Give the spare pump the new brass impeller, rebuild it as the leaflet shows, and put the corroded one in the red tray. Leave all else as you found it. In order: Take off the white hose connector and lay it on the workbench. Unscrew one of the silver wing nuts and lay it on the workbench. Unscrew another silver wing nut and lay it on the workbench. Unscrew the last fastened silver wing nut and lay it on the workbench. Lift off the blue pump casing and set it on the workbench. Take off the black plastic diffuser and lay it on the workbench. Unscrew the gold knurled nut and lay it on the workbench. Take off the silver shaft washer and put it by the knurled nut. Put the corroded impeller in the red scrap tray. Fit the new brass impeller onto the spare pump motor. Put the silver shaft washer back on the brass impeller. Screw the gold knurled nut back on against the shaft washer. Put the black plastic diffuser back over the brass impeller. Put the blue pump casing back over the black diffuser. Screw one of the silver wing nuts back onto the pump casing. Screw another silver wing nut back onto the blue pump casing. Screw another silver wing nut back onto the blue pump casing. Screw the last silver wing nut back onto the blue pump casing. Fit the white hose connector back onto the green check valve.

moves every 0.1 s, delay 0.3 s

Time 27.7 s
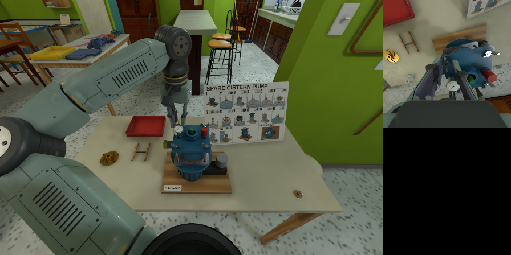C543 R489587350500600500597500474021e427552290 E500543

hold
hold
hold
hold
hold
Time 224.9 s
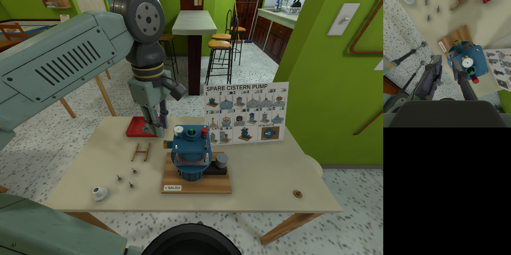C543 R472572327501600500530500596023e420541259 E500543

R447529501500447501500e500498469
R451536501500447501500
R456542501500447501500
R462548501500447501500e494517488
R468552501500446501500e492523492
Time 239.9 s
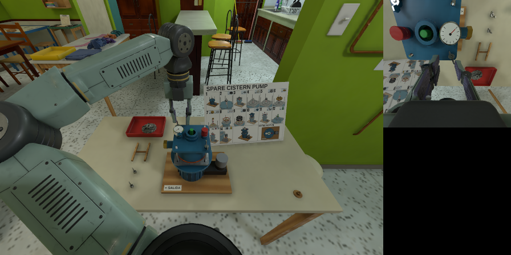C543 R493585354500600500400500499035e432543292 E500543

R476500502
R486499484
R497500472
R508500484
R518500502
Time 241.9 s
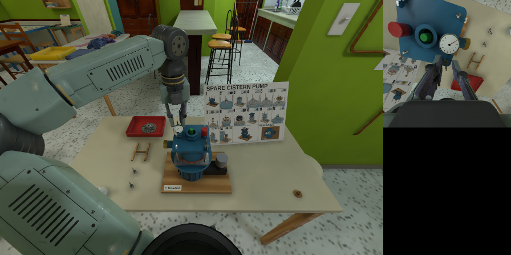C543 R488586350500600500404500471021e428541284 E500543

hold
hold
hold
hold
hold
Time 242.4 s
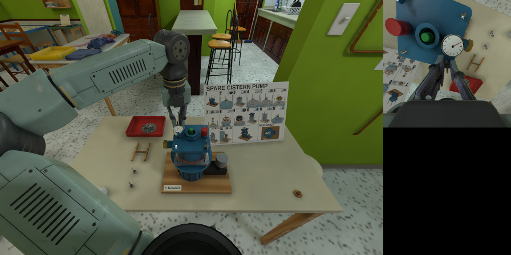C543 R488588350500600500405500470012e428542284 E500543

hold
R499500499500512500500
R499500499500525500500
R499500499500531500500
R500500499500529500500
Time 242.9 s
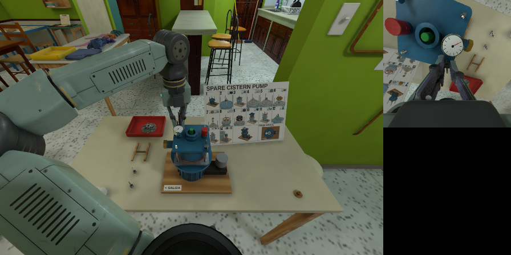C543 R488588350500600500404500472011e427543284 E500543

R499500499500519501500
hold
hold
R499500499499501500500
hold
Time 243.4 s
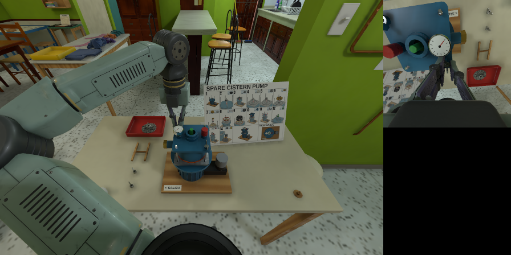C543 R488588350500600501401500514011e427547286 E500543

R500500500500500500500
hold
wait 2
R500500500500500500515
R500500500500500500512
hold
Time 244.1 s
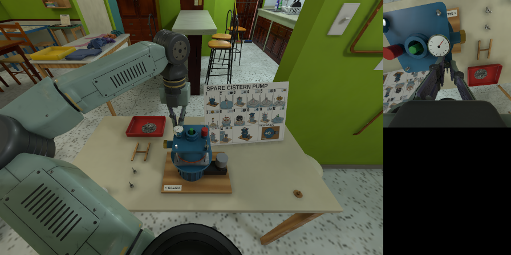C543 R488588350500600500401500514011e427547286 E500543

hold
hold
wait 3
R500499500500501500500
R500498500
hold
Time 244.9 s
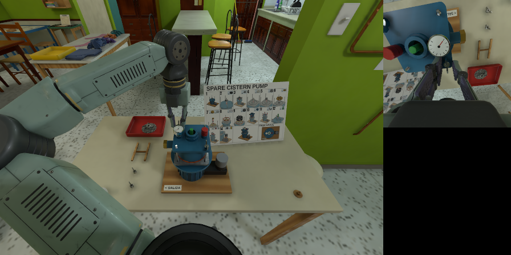C543 R488588350500600500401500514023e427547286 E500543

hold
hold
R500489499
R499477499
R496472497499498500500
R489474493499495500500
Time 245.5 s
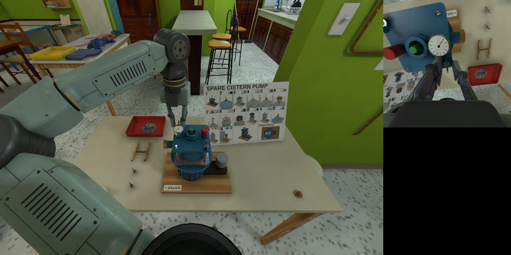C543 R488587350500600500401500515023e427546286 E500543

R472486484500490500500
R455498474500486500500
R447510468500483500500
R446518467500481500500
R448527468499481500500
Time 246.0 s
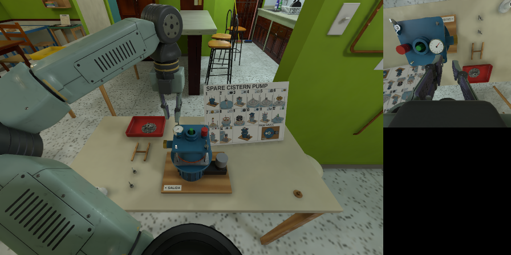C543 R479576345500600500400500504023e423543275 E500543

R451535470499481500500e490510442
R457545474499481501500e495508447
R464553478500480501500
R473559484500481500500
R480563488500481500500
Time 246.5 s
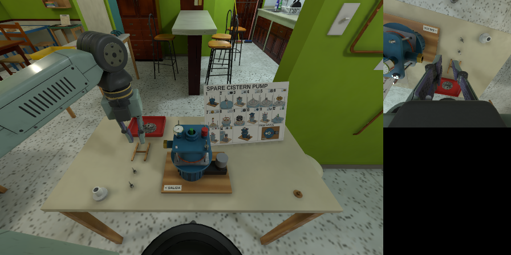C543 R452589327501600500405501469023e416550244 E500543

R487564492500481501500
R492561495500483501500
R496548497500487500500
R499534498500490500500
R500516500
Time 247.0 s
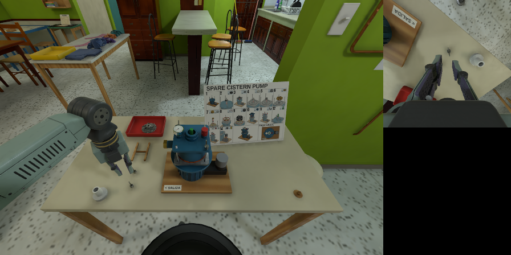C543 R440623320500600500422500438023e413564233 E500543

R500505500
hold
hold
R500508501500498500500
R500516501500496500500
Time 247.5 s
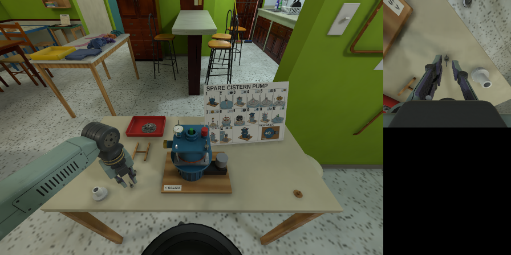C543 R439635319500600500430500429023e413568233 E500543

R500519501
R500517500
R500511500
hold
hold
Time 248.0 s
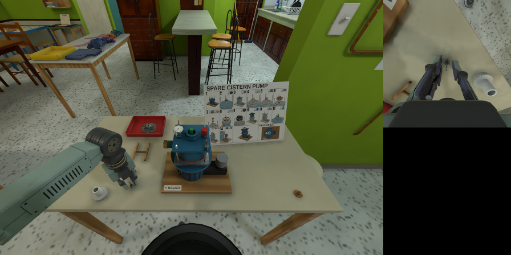C543 R439642320500600500432500426023e412571234 E500543

R500500500500500500483
hold
hold
hold
hold
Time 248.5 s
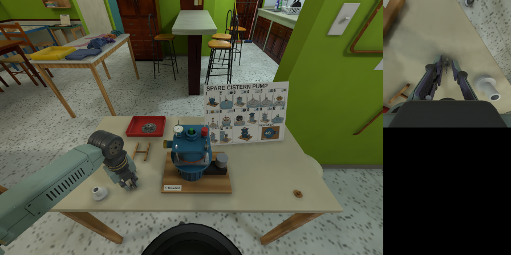C543 R439643320500600500432500426016e412571234 E500543

hold
hold
hold
hold
hold
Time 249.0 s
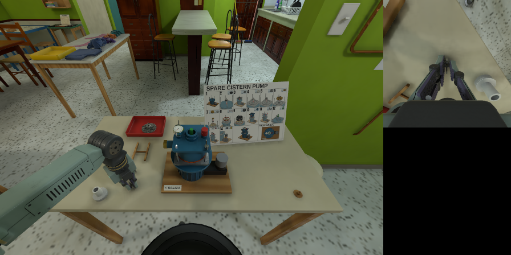C543 R439643320500600500432500426011e412571234 E500543

R500488500500501500500
R500474500500502500500e501491497
R502457500500504500500
R504444501500506500500
R507436503500507500500
R511434505499508500500
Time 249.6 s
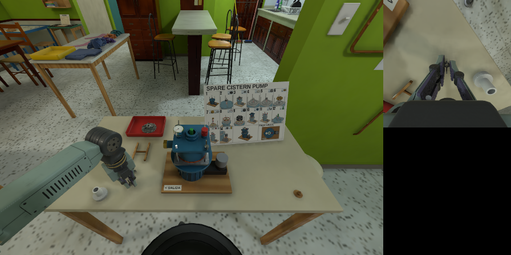C543 R439636320500600500431500428011e413567233 E500543

R516438507499508500500
R522439509499508499500
R529442511499508499500
R535447514500507500500
R544454518500507500500e508481542
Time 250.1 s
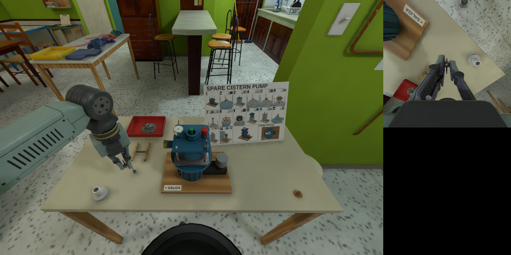C543 R445602322500600500421500438011e416550239 E500543

R550463521500508500500e506494554
R554473523500508499500e510495558
R559479524500508499500e517493561
R561488524500507500500e523489557
R563495525500508500500
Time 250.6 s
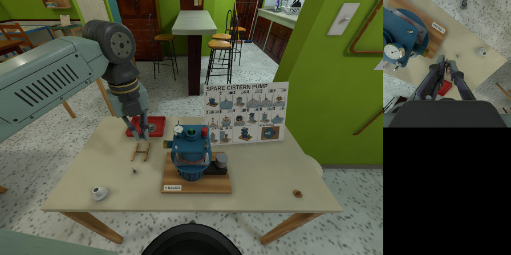C543 R468577332500600500413500450011e421541262 E500543

R563499526500508500500
R558502524501507499500e531497549
R548511519501506499500e523513545
R532522513501505499500e513518532
R516527507
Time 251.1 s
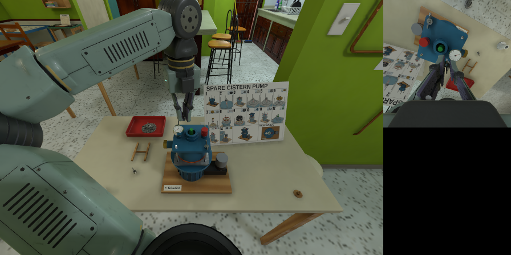C543 R500572345499600499407499463011e436535292 E500543

R504525502
R500516500
hold
hold
hold
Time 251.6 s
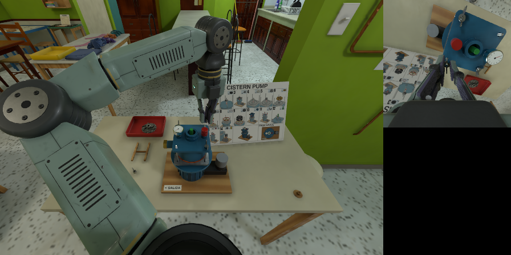C543 R512583350500600500405500468011e439542300 E500543

R499501500
R500503500
R500504500
R500504500
R500505500
R500505500
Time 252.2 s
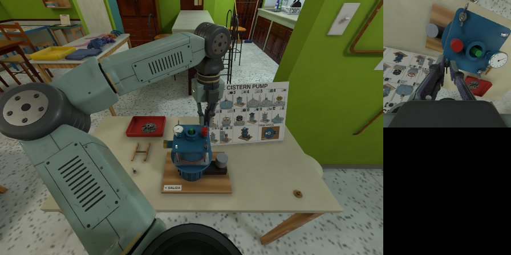C543 R512585350500600500405500468011e438542300 E500543

R500505500
R500505500
hold
R499503500
hold
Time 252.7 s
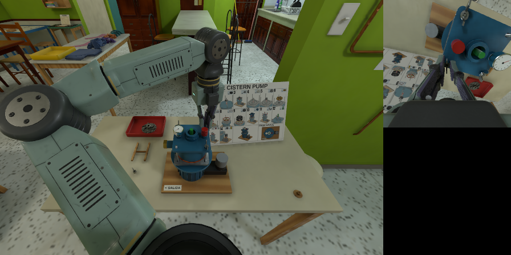C543 R512587350500600500405500468011e438543301 E500543

hold
R500500500
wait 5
R499500500500517500500
R500500500500532500514
R500499500500524500509
hold
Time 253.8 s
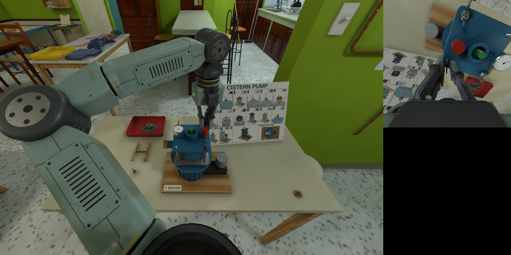C543 R512587350500600500404500471011e438544301 E500543

hold
R500499500500500500514
R500495500
R501491501
R505493508
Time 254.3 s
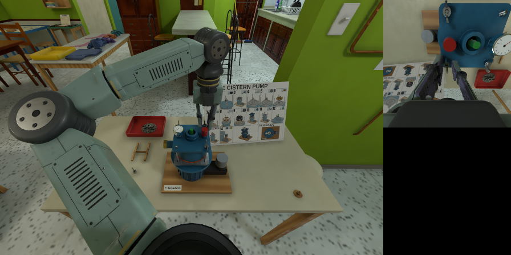C543 R512587350500600500400500499020e438547302 E500543

R510498514
R519501511
R522500505
R506499509500500500500
R486500516
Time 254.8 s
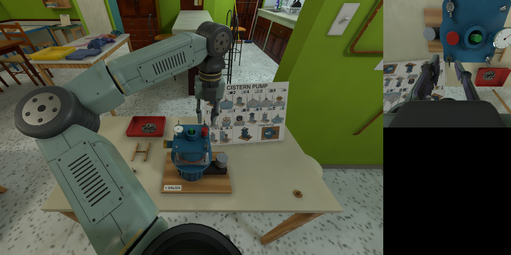C543 R515584354500600500400500499034e443545306 E500543

R475501513
R475500503
R486500484
R497500472
R508500484
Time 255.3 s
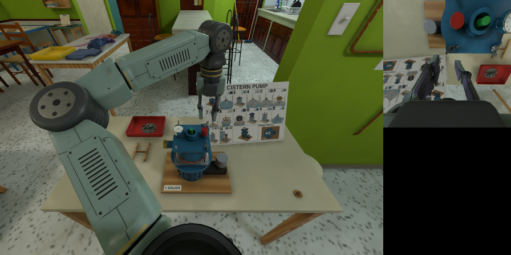C543 R512584359500600499400500499034e441546306 E500543

R518500502
R526501508
R526501505
R507500508
R486500516e497507501
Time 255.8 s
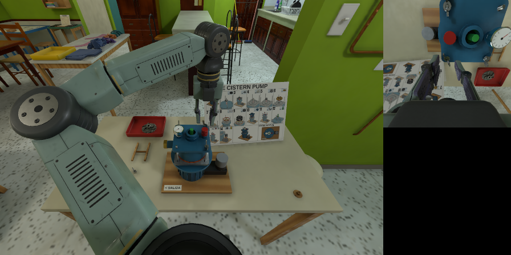C543 R515584354500600500400500499034e443544306 E500543

R474500514e489509495
R475500503
R487500483
R497500471
R508500483
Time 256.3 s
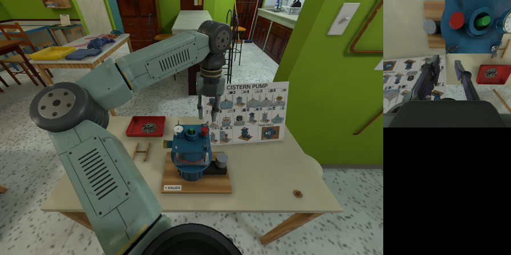C543 R512584359500600500400500499034e441546306 E500543

R518500503
R526501509
R525501505
R506500508
R486500516
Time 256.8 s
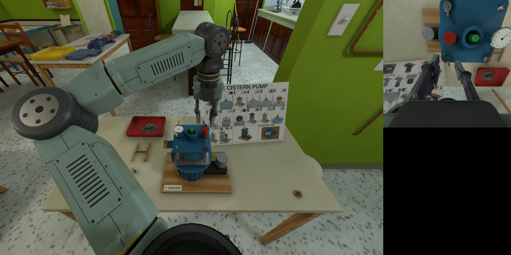C543 R515584354500600500400500499034e443545306 E500543

R475500513
R476500503
R486500484
R497500472
R508500484
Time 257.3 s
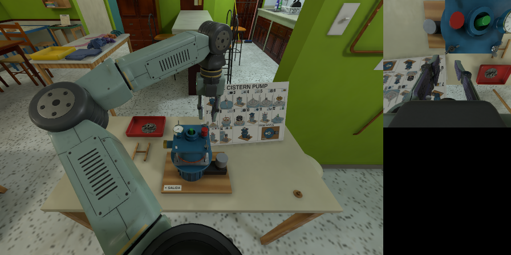C543 R512584359500600499400500499034e441546305 E500543

R519500501
R526501508
R525501505
R506500509
R486500516
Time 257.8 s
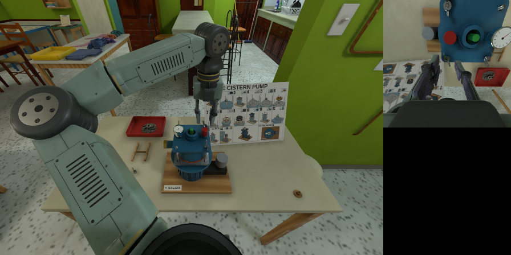C543 R515585354500600500400500499034e443544306 E500543

R475500513
R475500503e486508491
R486500484
R497500472
R508500483
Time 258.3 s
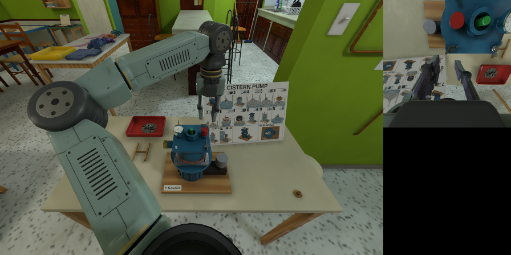C543 R512585359500600499400500499034e441546305 E500543

R519500501
R526501508
R525501505
R507500509
R486500516
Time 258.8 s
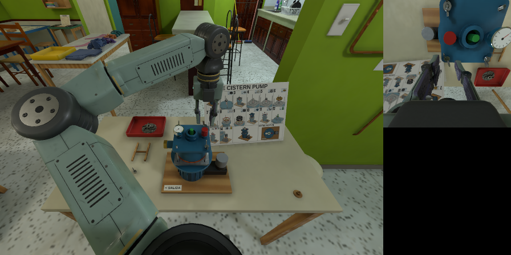C543 R515585354500600500400500499034e442545306 E500543

R474500513
R476500503
R486500484
R497500472
R508500484
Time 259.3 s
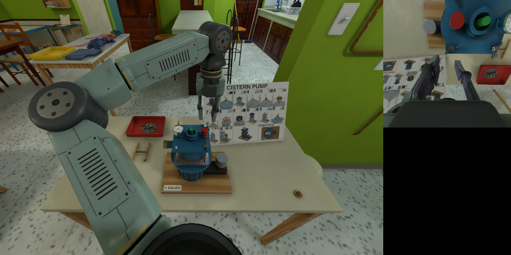C543 R512585359500600499400500499034e441546305 E500543

R518500503
R526501508
R527501503
R518500499
hold
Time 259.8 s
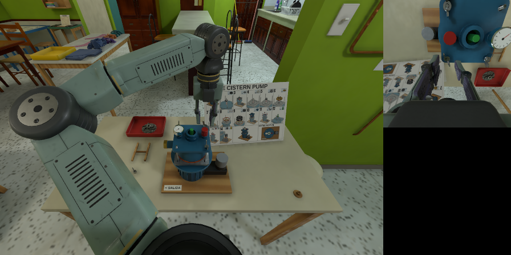C543 R515585354500600500400500499034e443544306 E500543

hold
hold
hold
hold
hold
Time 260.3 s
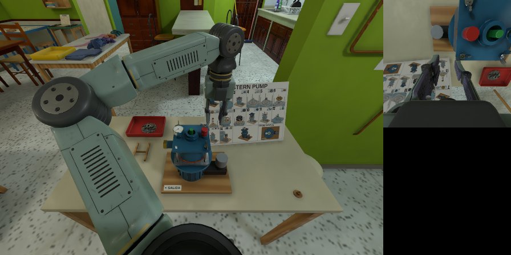C543 R521585354500600500400500499034e445543308 E500543

R500501500
hold
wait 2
R488500509
R477500517
R473500514
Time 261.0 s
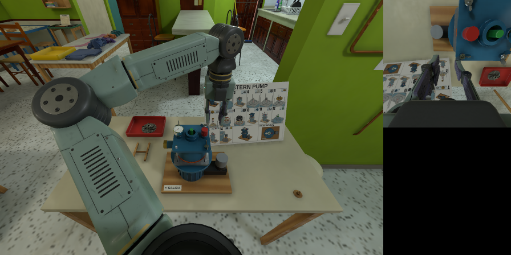C543 R521585354500600500400500499034e445543308 E500543

R476500503
R486500484e485504487
R497500472e487502487
R509500484
R519500501
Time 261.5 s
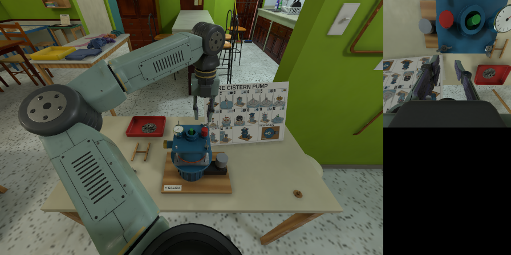C543 R510585356501600500400501499034e439546303 E500543

R526500508
R526501505
R507500509
R486500516
R474500513
